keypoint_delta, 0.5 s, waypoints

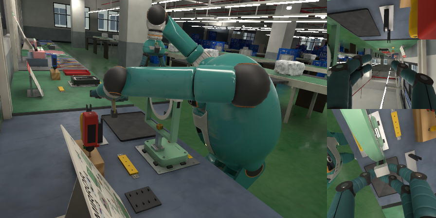R -34 166 904, -1 100 0, -97 -1 -25, 14, tips 0 -19 145, 12 20 147, -12 4 145. L -170 218 747, -29 42 86, -95 -2 -31, 40, tips 0 29 145, 12 -28 147, -12 -28 147. Base. Camera 483, 3 31 95, 100 -9 0

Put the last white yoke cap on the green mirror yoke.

R500507500487499496513499503t500510496i500487496m500498499 L500500500505499501496499499t500500500i500500500m500500500
